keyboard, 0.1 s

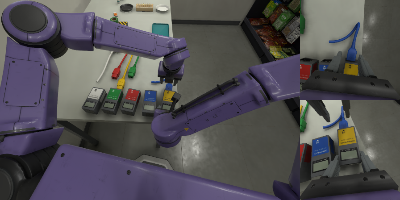R 75 504 245, 14 74 66, 98 0 -20, 60. L 86 458 375, 5 97 25, 98 0 -20, 50. Camera 540, 0 86 51, 100 0 0

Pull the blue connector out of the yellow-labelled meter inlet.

R> x10
